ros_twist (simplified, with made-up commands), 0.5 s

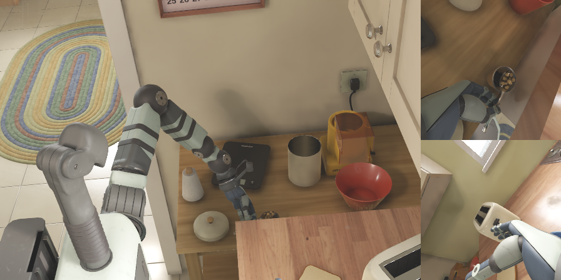R 467 -90 358, 36 93 12, 86 -28 -42, 81, tips 13 -10 103, 18 89 104, 3 90 105, -11 90 102. L 379 357 61, 19 -93 -32, -32 -37 87, 0, tips 12 -35 104, 20 -46 104, 5 -45 105, -8 -36 47. Camera 381 -739 1337, -6 76 -65, 99 -1 -10

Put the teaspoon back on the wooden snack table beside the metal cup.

right_twist: {linear: {x: 0.000, y: -0.001, z: 0.000}, angular: {x: 0.00, y: 0.00, z: 0.00}}
right_gripper: {position: 0.081}
right_thumb: {thumb_x: 0.000, thumb_y: 0.000, thumb_z: 0.000}
right_index: {index_x: 0.000, index_y: 0.000, index_z: 0.000}
right_middle: {middle_x: 0.000, middle_y: 0.000, middle_z: 0.000}
right_ring: {ring_x: 0.000, ring_y: 0.000, ring_z: 0.000}
left_twist: {linear: {x: 0.046, y: 0.061, z: 0.092}, angular: {x: 0.01, y: 0.00, z: 0.26}}
left_gripper: {position: 0.000}
left_thumb: {thumb_x: 0.003, thumb_y: 0.000, thumb_z: 0.000}
left_index: {index_x: 0.000, index_y: -0.002, index_z: 0.001}
left_middle: {middle_x: 0.000, middle_y: 0.002, middle_z: -0.001}
left_ring: {ring_x: 0.000, ring_y: 0.000, ring_z: 0.000}
